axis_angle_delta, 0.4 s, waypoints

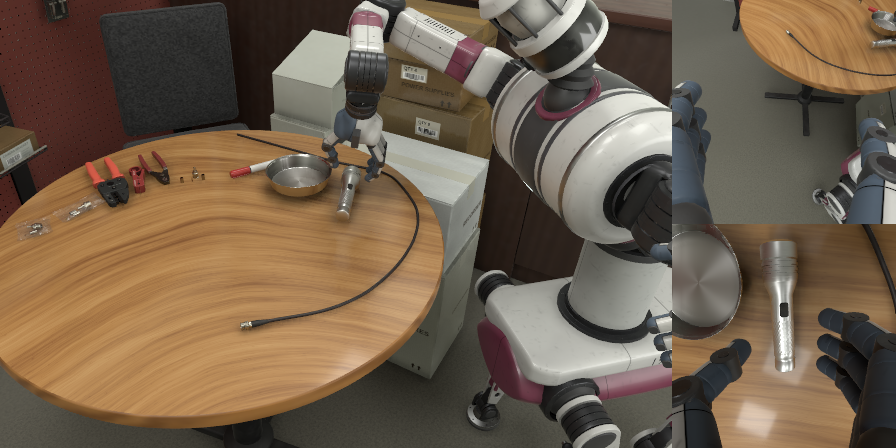R 545 -247 856, 1 -28 -96, -93 35 -11, 57, tips 0 -38 145, 23 37 147, 0 36 147, -23 36 147. L 370 406 1040, 69 -51 -52, -58 -81 2, 126, tips 0 76 145, 23 -74 147, 0 -74 147, -23 -74 147. Camera 829 780 1464, -19 -79 -58, -97 23 1

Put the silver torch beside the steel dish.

right position: -2.9 3.5 5.7; rotation: -0.38 0.83 -0.40 0.2; gripper: 6.0; thumb: 0.0 -0.2 0.0; index: 0.0 0.1 0.0; middle: 0.0 0.1 0.0; ring: 0.0 0.1 0.0
left position: 0.0 0.0 0.0
